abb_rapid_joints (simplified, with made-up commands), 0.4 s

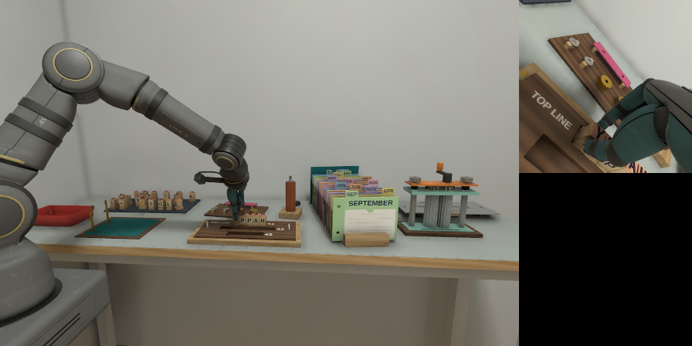R joints 31 27 -29 103 68 49 -100, 409 -321 44, 6 1 -100, 100 -1 6, 6, tips 13 26 105, 13 52 106, 6 37 54. Torso joints 441. Base. Camera -308 -474 292, 98 12 -18, 12 -99 -2
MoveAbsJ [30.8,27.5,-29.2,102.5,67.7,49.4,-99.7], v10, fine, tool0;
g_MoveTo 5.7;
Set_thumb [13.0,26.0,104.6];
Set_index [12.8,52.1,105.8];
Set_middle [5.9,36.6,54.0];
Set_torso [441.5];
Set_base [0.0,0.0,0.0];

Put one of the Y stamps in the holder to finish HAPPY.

MoveAbsJ [29.3,28.6,-30.0,100.6,64.4,49.2,-95.8], v20, fine, tool0;
g_MoveTo 7.9;
Set_thumb [13.0,24.0,104.7];
Set_index [12.7,53.8,105.9];
Set_middle [5.8,36.6,53.9];
Set_base [-0.1,-0.1,0.0];
